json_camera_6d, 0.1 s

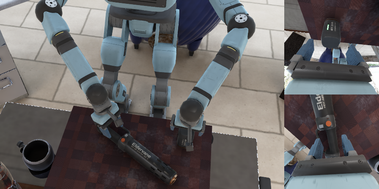R -115 130 1262, 26 75 61, -65 60 -47, 55. L 169 124 1230, 4 41 91, -97 -20 13, 94. Camera 2135, 1 -61 -79
{"right": {"position": [-0.115, 0.130, 1.262], "rotation": [0.714, 0.272, -0.645, -0.650, 0.601, -0.466], "gripper": 0.055}, "left": {"position": [0.169, 0.124, 1.230], "rotation": [-0.235, 0.889, -0.393, -0.971, -0.198, 0.133], "gripper": 0.094}}

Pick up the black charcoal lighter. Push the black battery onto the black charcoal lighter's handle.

{"right": {"position": [-0.115, 0.132, 1.264], "rotation": [0.715, 0.272, -0.644, -0.649, 0.601, -0.466], "gripper": 0.055}, "left": {"position": [0.169, 0.126, 1.232], "rotation": [-0.235, 0.889, -0.393, -0.971, -0.198, 0.132], "gripper": 0.094}}
